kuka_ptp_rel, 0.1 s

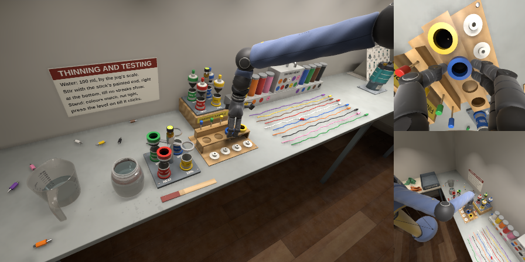R joints 97 68 -122 90 -64 2 -22, 691 -647 80, 0 0 -100, -70 71 0, 53, tips 0 -38 177, 15 34 178, -15 40 178. Torso joints 833. Base. Camera 280 45 695, 53 -57 -63, -69 -72 7

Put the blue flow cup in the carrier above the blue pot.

GRIP(34.2)
SET_thumb({thumb_x 0.0, thumb_y 4.2, thumb_z -1.0})
SET_index({index_x 0.0, index_y -3.3, index_z -1.0})
SET_middle({middle_x 0.0, middle_y -3.0, middle_z 0.0})
